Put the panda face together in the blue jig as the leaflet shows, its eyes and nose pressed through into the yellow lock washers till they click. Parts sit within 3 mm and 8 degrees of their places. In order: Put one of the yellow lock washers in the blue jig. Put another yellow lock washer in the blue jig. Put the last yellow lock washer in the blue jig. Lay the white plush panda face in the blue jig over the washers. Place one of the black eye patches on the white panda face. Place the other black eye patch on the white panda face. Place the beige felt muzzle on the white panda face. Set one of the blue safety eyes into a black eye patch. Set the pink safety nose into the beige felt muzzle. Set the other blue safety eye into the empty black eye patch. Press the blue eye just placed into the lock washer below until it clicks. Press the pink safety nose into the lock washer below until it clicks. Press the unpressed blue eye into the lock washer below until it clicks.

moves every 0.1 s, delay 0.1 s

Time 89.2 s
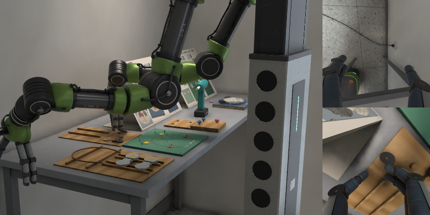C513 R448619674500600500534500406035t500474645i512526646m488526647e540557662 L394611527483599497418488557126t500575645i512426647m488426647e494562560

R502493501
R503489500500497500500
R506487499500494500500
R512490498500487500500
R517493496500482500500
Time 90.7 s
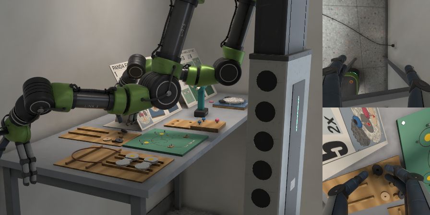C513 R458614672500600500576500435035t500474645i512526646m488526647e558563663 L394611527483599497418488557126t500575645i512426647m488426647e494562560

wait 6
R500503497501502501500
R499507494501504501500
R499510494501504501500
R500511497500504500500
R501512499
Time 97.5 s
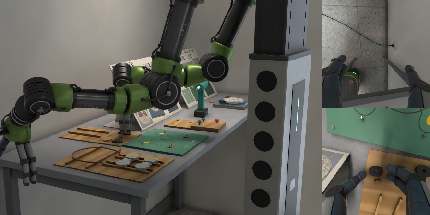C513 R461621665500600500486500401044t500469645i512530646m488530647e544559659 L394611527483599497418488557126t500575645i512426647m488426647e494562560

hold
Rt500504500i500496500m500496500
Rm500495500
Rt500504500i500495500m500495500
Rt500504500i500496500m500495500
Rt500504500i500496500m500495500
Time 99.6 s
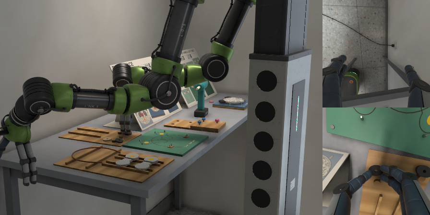C513 R461622665500600500486500401017t500482645i512517647m488515647e544559659 L394611527483599497418488557126t500575645i512426647m488426647e494562560

R501492501
R502489501
R503484500
R505478501500501501500
R514471504499502503500
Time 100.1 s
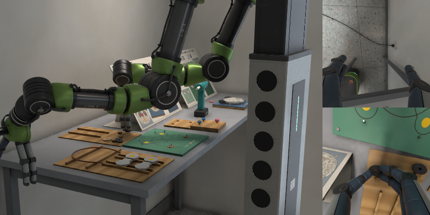C513 R461617665500600500486500401017t500482645i512517647m488514647e545559659 L394611527483599497418488557126t500575645i512426647m488426647e494562560

R526468510499503506500
R540472521499505508500
R549478531499506510500
R551484542500508508500
R548488549502509506500
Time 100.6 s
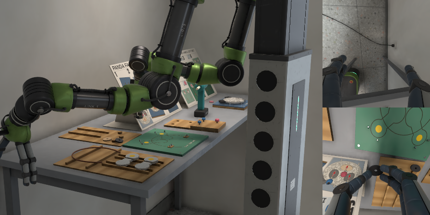C513 R475606673489599499480496402017t500482645i512517647m488514647e560564662 L394611527483599497418488557126t500575645i512426647m488426647e494562560

R542490554504510502500
R537491557505511499500
R533491559505511496500
R531492560505512494500
R530493561505512493500
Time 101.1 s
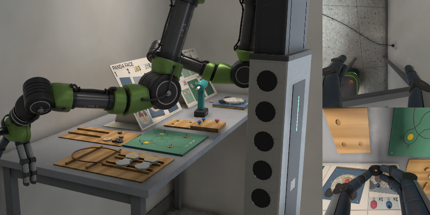C513 R491601697488599505465501406017t500482645i512517647m488514647e575566665 L394611527483599497418488557126t500575645i512426647m488426647e494562560

R529494562504512492500
R529494562504512491500
R528493563504513491500
R527493563505513492500
R526494564505514493500
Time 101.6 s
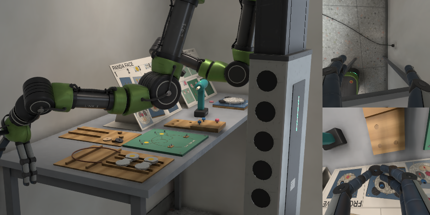C513 R504599724502599512449511415017t500482645i512517647m488514647e571565667 L394611527483599497418488557126t500575645i512426647m488426647e494562560

R524495564505514494500
R523495565505514496500
R523496566504514497500
R525496565504514498500
R529497563503514499500
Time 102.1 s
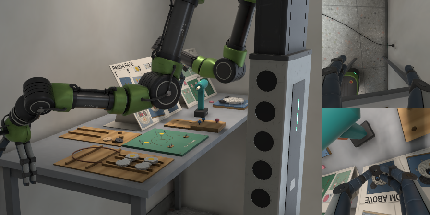C513 R514597752511598516433519428017t500482645i512517647m488514647e563563677 L394611527483599497418488557126t500575645i512426647m488426647e494562560

R533498561502515501500
R538499558500515502500
R543500555499515502500
R548500551499515503500
R552501547498515503500
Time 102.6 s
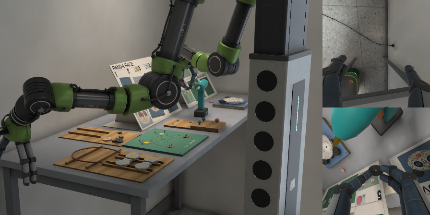C513 R527596776513598514420519443017t500482645i512517647m488514647e558559691 L394611527483599497418488557126t500575645i512426647m488426647e494562560

R556501542498515504500
R558502538497515504500
R561503533497515505500
R563504530497515505500
R564506526498515505500
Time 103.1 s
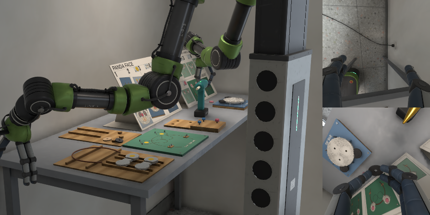C513 R553598795509599506407510464017t500482645i512517647m488514647e562555705 L394611528483599497418488557126t500575645i512426647m488426647e494562560

R564508523498514505500
R561512519498513504500
R557515515498512504500
R548519511499510504500
R539522507499508503500
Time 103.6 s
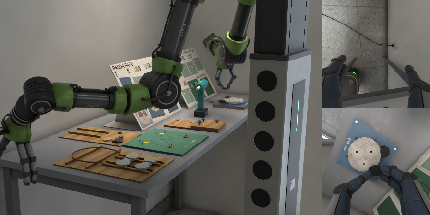C513 R579603805502600501401502483017t500482645i512517647m488514647e571550715 L394611528483599497418488557126t500575645i512426647m488426647e494562560

R526523504500506502500
R515522501
R507515500
hold
R501501500500500500500
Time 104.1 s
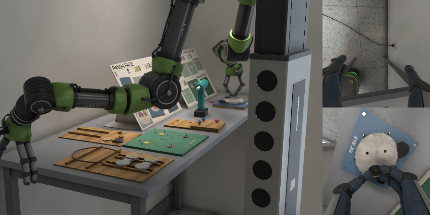C513 R588612807500600500401500490017t500482645i512517647m488514647e576548719 L394611528483599497418488557126t500575645i512426647m488426647e494562560

hold
hold
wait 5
R500499498
hold
hold
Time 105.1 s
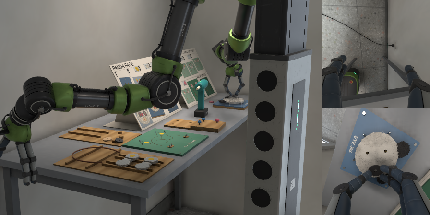C513 R588612807500600500400500490017t500482645i512517647m488514647e576548719 L394611528483599497418488557126t500575645i512426647m488426647e494562560

hold
R500500499498502500500
R500502499497503501500
R500504499
R500505499
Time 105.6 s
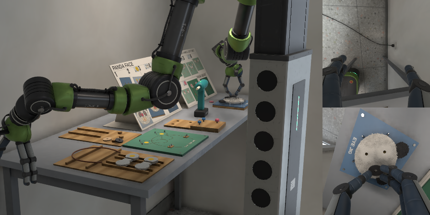C513 R588612806499600498400499492017t500482645i512517647m488514647e576547720 L394611528483599497418488557126t500575645i512426647m488426647e494562560

R501505499
R501503500
R501503499
hold
R500501499
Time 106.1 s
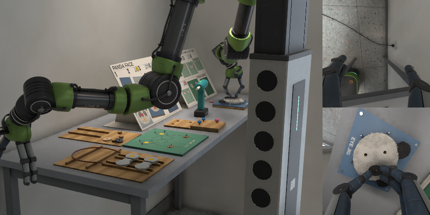C513 R588614806499600497400499493017t500482645i512517647m488514647e576546721 L394611528483599497418488557126t500575645i512426647m488426647e494562560

hold
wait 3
Rt500503499i500498499m500498499
Rt500499500i500502500m500503500
Rt500496500i500504500m500506500
Ri500504500m500507500
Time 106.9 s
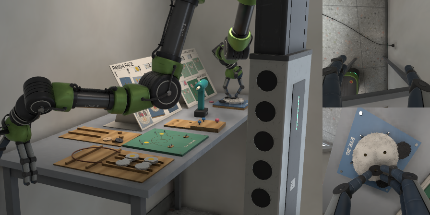C513 R588615806499600497400499493018t500482645i512518647m488515647e576546721 L394611528483599497418488557126t500575645i512426647m488426647e494562560

hold
hold
Rm500501500
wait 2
R500491499t500492500i500508500m500508500
R498481500501501501500
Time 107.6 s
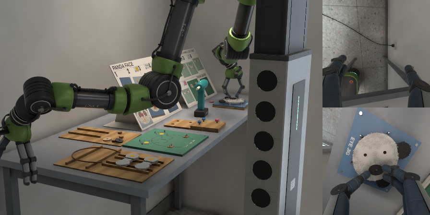C513 R588615806499600497400499493026t500478645i512521647m488521647e576546721 L394611528483599497418488557126t500575645i512426647m488426647e494562560

R488470500504502503500
R475464501507504506500
R460463500510506509500
R450464498512508512500
R444467495514509514500
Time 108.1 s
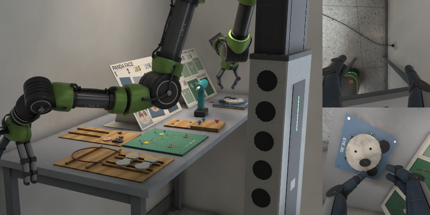C513 R580603807493600505400493497042t500470645i512529647m488529647e574549718 L394611528483599496418488557126t500575645i512426647m488426647e494562560

R441470492514510515500
R441472488513510516500
R441473484511510516500
R442474479510509517500
R443475475509509518500
